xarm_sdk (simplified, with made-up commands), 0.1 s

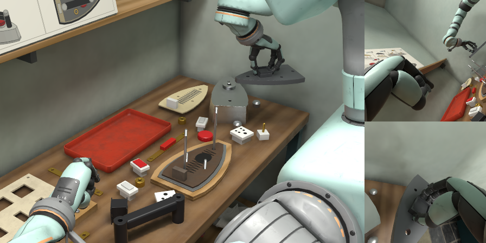R 436 -452 172, 6 -14 -99, -61 -79 7, 27, tips 12 20 104, 22 59 106, 5 59 105. L 451 130 166, 33 -78 -53, -20 49 -85, 0, tips 18 -37 67, 15 -39 104, 5 -37 62. Base. Camera -43 596 650, 50 -72 -49, -82 -58 3
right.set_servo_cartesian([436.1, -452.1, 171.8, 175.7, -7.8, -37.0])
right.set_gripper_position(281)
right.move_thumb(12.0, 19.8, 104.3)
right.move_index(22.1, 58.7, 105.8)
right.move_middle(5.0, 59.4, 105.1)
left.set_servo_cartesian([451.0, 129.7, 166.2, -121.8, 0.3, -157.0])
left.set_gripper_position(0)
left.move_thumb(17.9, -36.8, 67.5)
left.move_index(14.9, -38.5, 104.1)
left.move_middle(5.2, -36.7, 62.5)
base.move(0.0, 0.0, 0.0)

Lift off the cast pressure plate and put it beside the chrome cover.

right.set_servo_cartesian([434.1, -467.7, 163.6, 175.3, -8.1, -27.0])
right.set_gripper_position(128)
right.move_thumb(18.5, 54.9, 89.3)
right.move_index(17.6, 37.2, 97.5)
right.move_middle(4.3, 42.8, 97.3)
left.set_servo_cartesian([450.7, 130.1, 166.2, -121.8, 0.3, -157.0])
left.move_thumb(17.8, -37.0, 67.4)
left.move_index(14.9, -39.3, 104.6)
left.move_middle(5.4, -36.2, 62.3)
